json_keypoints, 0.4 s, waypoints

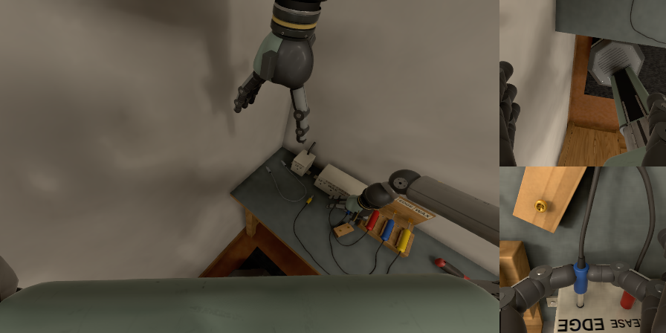R 409 -444 32, 13 -5 -99, 60 80 4, 6, tips 0 -14 128, 23 78 145, 0 10 129, -23 88 141. L 422 -55 534, 6 8 -99, -65 -75 -10, 126, tips 0 76 145, 23 -74 147, 0 -74 147, -23 -74 147. Base. Camera 129 -5 751, 61 -1 -80, -2 -100 0
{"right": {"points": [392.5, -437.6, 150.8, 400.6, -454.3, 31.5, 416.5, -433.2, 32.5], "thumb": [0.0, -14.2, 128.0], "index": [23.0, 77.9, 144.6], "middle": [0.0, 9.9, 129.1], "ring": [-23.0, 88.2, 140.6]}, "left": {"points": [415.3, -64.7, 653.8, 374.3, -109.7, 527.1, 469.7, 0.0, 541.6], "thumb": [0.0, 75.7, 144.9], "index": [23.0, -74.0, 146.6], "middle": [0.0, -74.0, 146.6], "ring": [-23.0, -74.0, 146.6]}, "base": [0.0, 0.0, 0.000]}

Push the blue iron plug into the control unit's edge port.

{"right": {"points": [407.5, -452.2, 151.2, 417.6, -466.4, 32.0, 429.7, -450.4, 32.8], "thumb": [0.0, 3.4, 115.9], "index": [23.0, 78.0, 144.5], "middle": [0.0, -17.2, 108.8], "ring": [-23.0, 89.8, 139.8]}, "left": {"points": [414.9, -64.4, 654.0, 373.9, -109.4, 527.3, 469.4, 0.3, 541.8]}, "base": [-0.1, 0.1, 0.000]}
